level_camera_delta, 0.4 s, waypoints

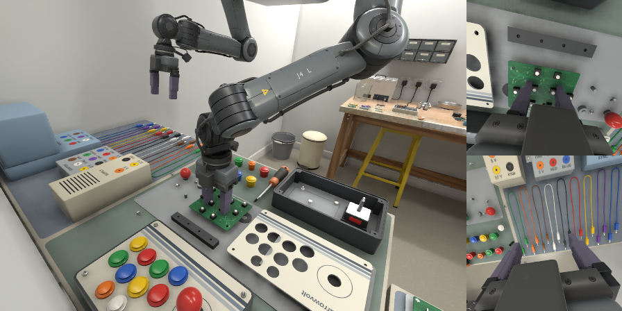R -244 177 780, -10 99 -13, -80 0 60, 94. L -28 373 424, 0 100 0, -80 0 60, 47. Base. Camera 400, 2 48 88, 100 -4 0

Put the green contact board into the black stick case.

R500500500 L528458503500500500494 B500500500
